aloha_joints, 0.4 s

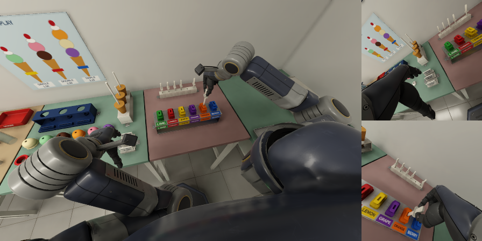R joints 72 80 -72 113 62 -85 46, 473 -301 1031, -2 3 -100, 99 -16 -2, 6, tips 15 30 124, 16 57 125, 6 45 63, -11 42 56, -22 42 51. L joints -78 49 49 142 -59 -115 -28, 327 117 1025, 0 0 -100, -100 0 0, 96, tips 15 12 123, 21 -106 124, 4 -106 125, -13 -107 122, -28 -104 102. Torso joints 571. Base. Camera 100 -28 1422, 54 -20 -82, -36 -93 0
[-1.355, 0.858, 0.856, 2.477, -1.034, -2.009, -0.488, 1.00, 0.015, 0.012, 0.123, 0.021, -0.106, 0.124, 0.004, -0.106, 0.125, -0.013, -0.107, 0.122, -0.028, -0.104, 0.102, 1.248, 1.403, -1.253, 1.971, 1.091, -1.478, 0.797, 0.06, 0.015, 0.030, 0.124, 0.016, 0.057, 0.125, 0.006, 0.045, 0.063, -0.011, 0.042, 0.056, -0.022, 0.042, 0.051, 0.571, 0.000, 0.000, 0.000]

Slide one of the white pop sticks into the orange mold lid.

[-1.354, 0.859, 0.856, 2.477, -1.035, -2.009, -0.488, 1.00, 0.015, 0.012, 0.123, 0.021, -0.106, 0.124, 0.004, -0.106, 0.125, -0.013, -0.107, 0.122, -0.028, -0.104, 0.102, 1.264, 1.342, -1.318, 1.982, 1.014, -1.436, 0.796, 0.00, 0.016, 0.040, 0.121, 0.017, 0.048, 0.122, 0.006, 0.045, 0.063, -0.011, 0.042, 0.056, -0.021, 0.041, 0.051, 0.571, 0.000, 0.000, 0.000]
